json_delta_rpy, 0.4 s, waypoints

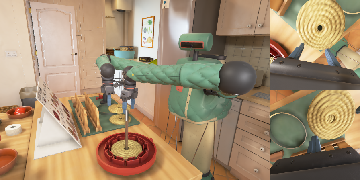R 673 -177 101, -1 5 -100, 31 95 4, 0. L 621 -45 100, 1 -4 -100, -94 -34 0, 72. Base. Camera 1151 673 476, -60 -75 -28, -79 62 2

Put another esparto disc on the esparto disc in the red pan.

{"right": {"position": {"x": 38.7, "y": 76.0, "z": 63.0}, "rotation": {"roll": 0.5, "pitch": 0.3, "yaw": 0.1}}, "left": {"position": {"x": 40.5, "y": 70.7, "z": 64.0}, "rotation": {"roll": -0.7, "pitch": 0.0, "yaw": 0.0}, "grip": 0.65}}
